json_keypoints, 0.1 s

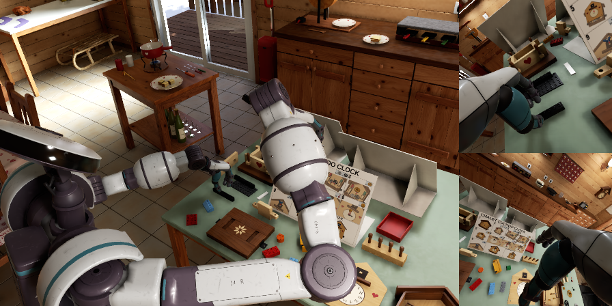R 684 -116 568, 0 0 -100, 100 0 0, 119, tips 21 -14 152, 30 130 154, 6 130 155. L 733 421 64, 1 -1 -100, -98 -19 -1, 28, tips 21 -34 153, 34 -82 154, 9 -82 155. Base. Camera -38 -861 1295, 44 69 -58, 80 -59 -9
{"right": {"points": [684.1, -115.9, 688.4, 614.1, -116.0, 568.7, 753.1, -116.0, 568.1], "thumb": [21.3, -13.6, 151.9], "index": [30.0, 129.6, 153.6], "middle": [5.7, 130.3, 154.5]}, "left": {"points": [731.8, 421.6, 184.5, 709.1, 416.5, 64.3, 756.1, 425.4, 64.6], "thumb": [21.2, -33.9, 153.1], "index": [33.9, -82.5, 154.4], "middle": [8.7, -81.8, 154.7]}, "base": [0.0, 0.0, 0.000]}

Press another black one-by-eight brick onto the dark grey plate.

{"right": {"points": [684.2, -115.8, 688.1, 614.2, -115.9, 568.4, 753.2, -115.9, 567.8]}, "left": {"points": [731.8, 422.9, 183.5, 709.2, 418.0, 63.3, 756.0, 426.7, 63.6], "thumb": [21.4, -33.9, 153.0], "index": [33.9, -82.6, 154.4], "middle": [8.7, -81.9, 154.6]}}
